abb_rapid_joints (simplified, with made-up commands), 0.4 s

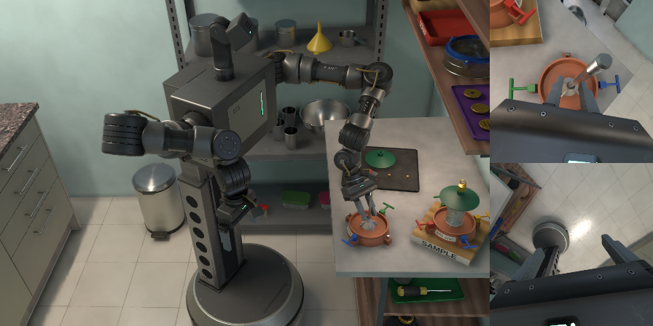R joints -19 131 27 130 -64 30 153, 377 -402 318, 0 0 -100, 0 -100 0, 110. L joints 91 17 -116 109 -46 -40 -33, 561 57 80, 54 -25 -80, -43 -90 0, 30. Torso joints 784. Base. Camera 1011 -1126 1321, -49 61 -62, 81 57 -9
T_ROB_R: MoveAbsJ [-18.6,130.9,26.5,130.0,-64.5,29.8,153.3], v10, fine, tool0;
T_ROB_R: g_MoveTo 110.0;
T_ROB_L: MoveAbsJ [91.0,17.3,-116.4,109.4,-45.5,-40.0,-33.3], v10, fine, tool0;
T_ROB_L: g_MoveTo 30.3;
Set_torso [783.5];
Set_base [0.0,0.0,0.0];

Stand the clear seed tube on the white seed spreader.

T_ROB_R: MoveAbsJ [-18.5,130.8,26.4,130.0,-64.6,29.8,153.2], v10, fine, tool0;
T_ROB_L: MoveAbsJ [97.8,13.3,-117.1,122.3,-65.4,-38.4,2.6], v200, fine, tool0;
T_ROB_L: g_MoveTo 36.3;
Set_base [0.2,0.0,0.0];
